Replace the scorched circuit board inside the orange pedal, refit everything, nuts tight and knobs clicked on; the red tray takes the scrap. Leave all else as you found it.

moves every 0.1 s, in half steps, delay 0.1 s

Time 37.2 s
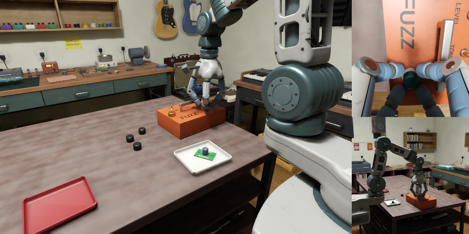C524 R526564423497600504516497599030t500475658i525500657m500525658r475500658e559468363

hold
hold
Rt500505500i496500500m500494500r506500500
hold
Rt500505500i495500500m500494500r506500500
Rt500505500i495500500m500499500r506500500
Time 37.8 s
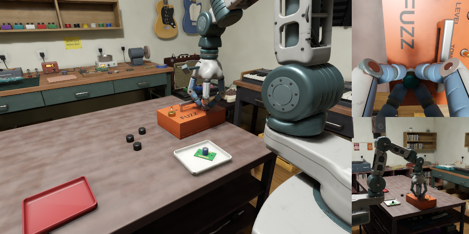C524 R526564423497600504516496599022t500479658i522500657m500521658r480500658e559468363

Rt500501499i495500500r501500499
Rt500505498i493500497m500490496r508500496
Rt500513493i482500489m500477488r521500488
Rt500516492i478500487m500474486r525500486
hold
Rt500514492
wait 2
R500496500
R500492500
R500488500t500515493i477500487m500474485r525500486
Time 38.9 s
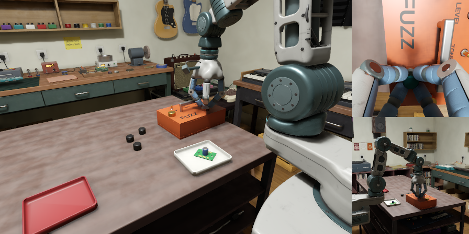C524 R526564423497600504516496599017t500482657i519500657m500519658r482500657e559468363

R500486500t500517491i474500484m500471482r528500483
R500490500t500519490i472500482m500468480r530500481
R500500500t500513493i479500488m500475486r523500487
hold
hold
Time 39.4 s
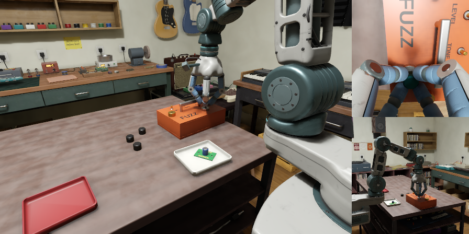C524 R526562423497600504516496599017t500482656i518500657m500519658r482500657e559468362

R492478493500506500500
R482458483500512500500
R455466455500528500500
R428486429498544499500i479501488r523501487
R412500418497552498500t500515492i476501485m500472483r526501484
